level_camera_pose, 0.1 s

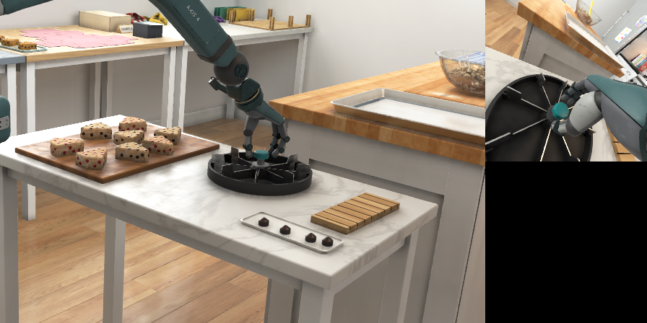R 83 466 1589, -4 100 9, 88 -1 47, 47, tips 15 16 124, 24 78 126, 6 78 125. Base. Camera 534, 2 30 95, 100 -8 0
R521617647496600509588499547047t500500500i500500500m500500500 B500500500

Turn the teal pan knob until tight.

R521616648509599508582488556048t499500500m500501500
